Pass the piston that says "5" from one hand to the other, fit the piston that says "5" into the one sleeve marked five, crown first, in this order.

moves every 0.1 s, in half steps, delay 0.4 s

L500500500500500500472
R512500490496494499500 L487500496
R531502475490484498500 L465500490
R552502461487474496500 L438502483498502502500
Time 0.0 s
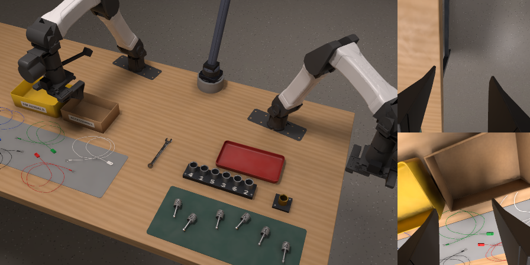C546 R403730513502600503586500449075 L628732440501600499586498449075

R570500448481466494500 L415502475496504501500
R578498441479464494500 L400500470496504501500
R579498443477462494500 L391498464495502503500
R579498445479462494500 L389500464493502503500
R579498445479462494500 L386502465493504503500
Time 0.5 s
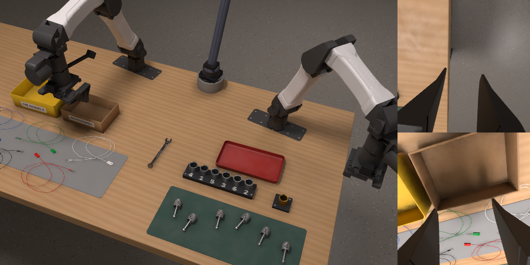C546 R411731507505600496592494462075 L619733437500600499585499448047

R579498443476462496500 L384502467495504503500
R579498443477462494500 L382500466495504503500
R579500443477462494500 L384502469493504503500
R579502443479460494500 L382506466493504503500
R578502441479460494500 L386510465493504505500
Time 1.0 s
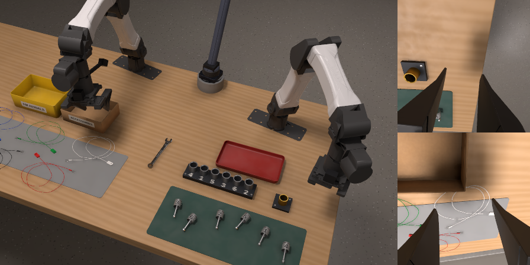C546 R429731493513597481599485493075 L592734428498600495584499445047

R578504439479462494500 L389512464493506505500
R580504439479462494500 L392514466493506505500
R582504442479462494500 L396516467493506505500
R582502440479460494500 L406516471493506505500
R580502441479462494500 L421516476495506503500
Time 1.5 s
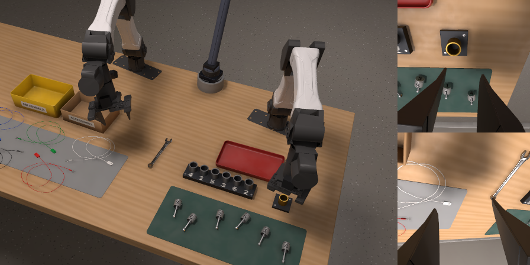C546 R448731480525592470595482526075 L566735420495599489582498443047

R580500439477462494500 L438514481495504503500
R580500441477462494500 L450514485495504503500
R582502442479460494500 L465512490
R584504442479460494500
R583504444479462494500
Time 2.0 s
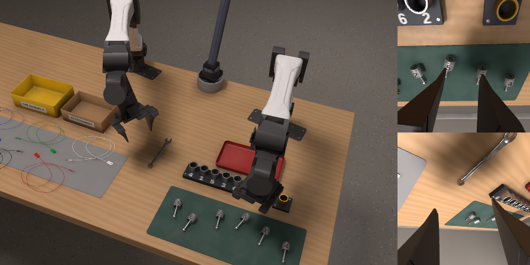C546 R466731466540585464581486556075 L546738414491598485579497439047

R579504447481462494500
R572504452483466495500
R562506458485470495500
R545508476491478496500
hold
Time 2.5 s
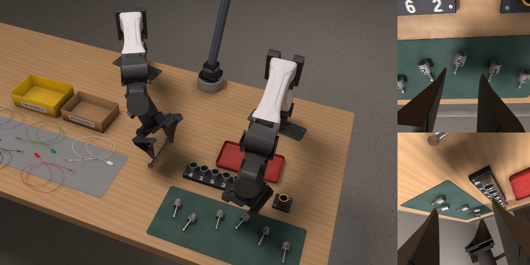C546 R485731453554576464560495580075 L542740413490598484578497438047

hold
hold
L496504497
L493518495500504502500
L489534494502510502500
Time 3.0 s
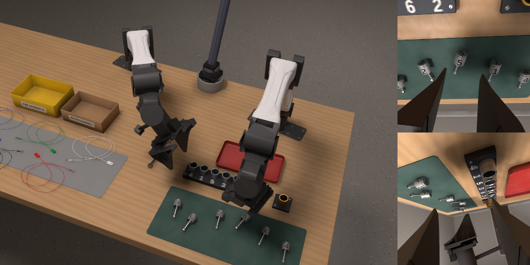C546 R493731447561572467548500588075 L542740413490598484578497438047

L487550496504514503500
L488558498504514503500
L492554499504510503500
L496546501
L496534501
L500526502
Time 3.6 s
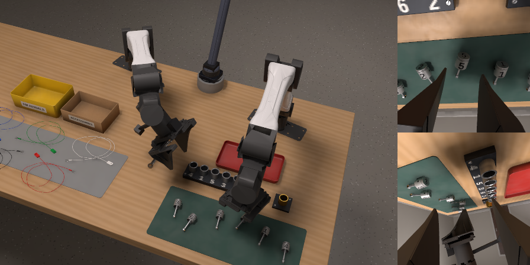C546 R493731447561572467548500588075 L540747412487598485574499433047

hold
L497512504
hold
L497510504502502500460
L499510504502502500460
